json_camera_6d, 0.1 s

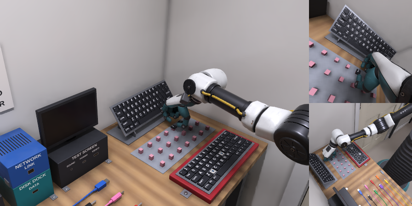R 68 75 969, -5 87 49, -75 -36 56, 13, tips 17 27 107, 17 67 107, 6 43 74, -10 40 66, -21 39 59. Base. Camera 1360, 5 -87 -49
{"arm": {"position": [0.068, 0.075, 0.969], "rotation": [-0.661, 0.338, -0.670, -0.749, -0.360, 0.557], "gripper": 0.013, "thumb": [0.017, 0.027, 0.107], "index": [0.017, 0.067, 0.107], "middle": [0.006, 0.043, 0.074], "ring": [-0.010, 0.040, 0.066], "little": [-0.021, 0.039, 0.059]}, "base": [0.000, 0.000, 0.000]}

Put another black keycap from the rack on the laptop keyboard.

{"arm": {"position": [0.067, 0.083, 0.973], "rotation": [-0.644, 0.347, -0.682, -0.763, -0.353, 0.541], "gripper": 0.014, "thumb": [0.018, 0.027, 0.107], "index": [0.017, 0.067, 0.107], "middle": [0.006, 0.044, 0.073], "ring": [-0.010, 0.040, 0.066], "little": [-0.021, 0.039, 0.059]}, "base": [0.000, 0.000, 0.000]}
